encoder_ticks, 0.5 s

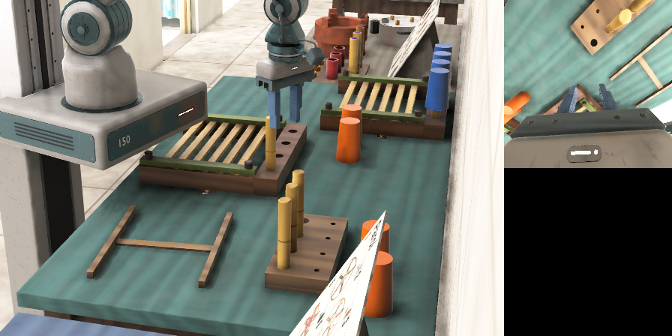R joints -17 21 -1 128 1 31 32, 428 109 989, 0 1 -100, -28 -96 -1, 42. Torso joints 600. Base. Camera 1192 -1211 1542, -49 77 -40, 84 54 0
1855,2287,2040,3508,2062,2396,2408,42,600,0,0,2048

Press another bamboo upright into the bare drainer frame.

1995,2366,2029,3384,2068,2441,2255,42,600,0,0,2048
